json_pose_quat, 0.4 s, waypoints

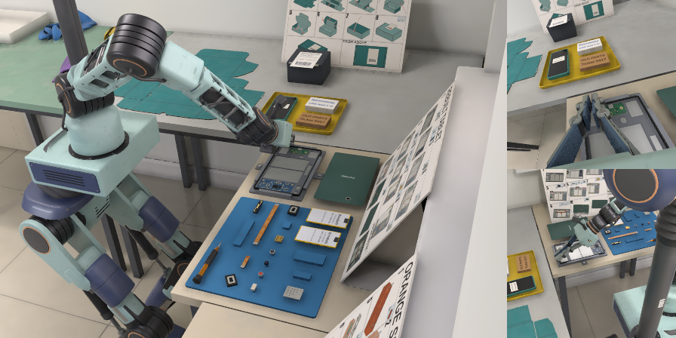R 423 281 817, 0 79 -61, 100 1 1, 5. Base. Camera 889 -959 1642, -35 75 -57, 93 37 -8
{"arm": {"position": [0.423, 0.281, 0.817], "rotation": [0.310, -0.629, -0.639, -0.317], "gripper": 0.005}, "base": [0.000, 0.000, 0.000]}

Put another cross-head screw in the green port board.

{"arm": {"position": [0.425, 0.281, 0.813], "rotation": [0.320, -0.635, -0.633, -0.306], "gripper": 0.008}}
